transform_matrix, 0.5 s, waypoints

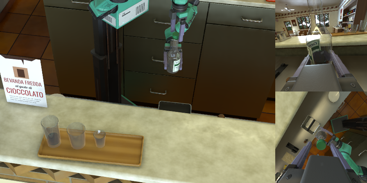R 512 -121 236, 0 0 -100, -92 38 0, 66. L 523 -135 50, 65 -75 -14, -75 -66 0, 61. Camera 1348 -1289 1328, -47 51 -72, 73 69 2
right matrix: -0.382 -0.924 0.000 0.512 -0.924 0.382 0.001 -0.121 0.000 0.000 -1.000 0.236; gripper: 0.066
left matrix: 0.093 -0.754 0.651 0.523 -0.108 -0.657 -0.746 -0.135 0.990 -0.001 -0.143 0.050; gripper: 0.061

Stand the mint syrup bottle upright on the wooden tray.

right matrix: 0.485 -0.872 0.068 0.511 -0.874 -0.484 0.033 -0.134 0.004 -0.075 -0.997 0.236
left matrix: 0.092 -0.754 0.651 0.521 -0.107 -0.657 -0.746 -0.146 0.990 -0.001 -0.141 0.052; gripper: 0.053
